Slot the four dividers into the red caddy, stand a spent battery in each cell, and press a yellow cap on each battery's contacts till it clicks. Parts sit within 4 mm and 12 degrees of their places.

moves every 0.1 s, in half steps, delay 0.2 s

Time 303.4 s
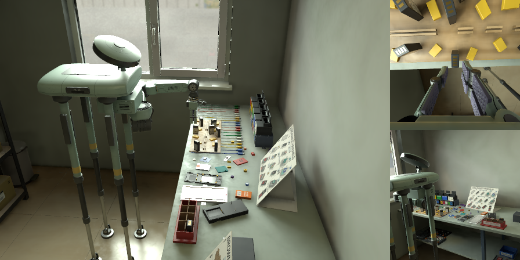C527 R501733737500600500487500401031e412682741

R506532500
R502520499
R500510500
hold
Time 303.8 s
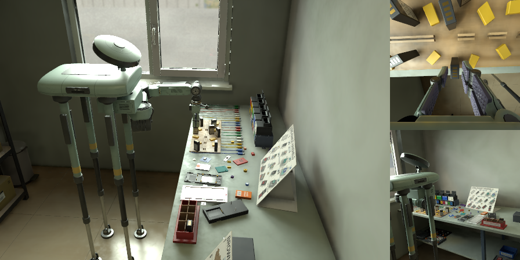C527 R504739736500600500487500401031e414685742

hold
R500500500500500500485
hold
hold
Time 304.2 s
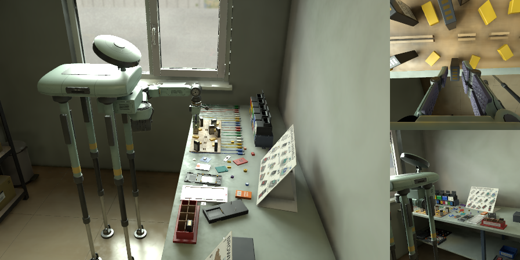C527 R504740736500600500487500401030e414685742

hold
hold
hold
R498500501500500500495
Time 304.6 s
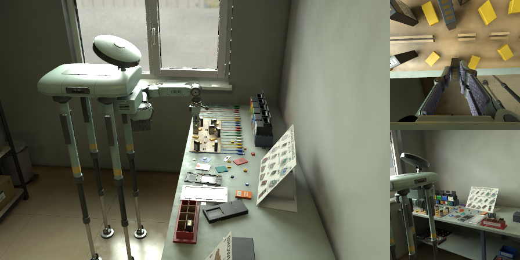C527 R504740736500600500487500401019e414685742

hold
R500500500
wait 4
R500480500
R500456500
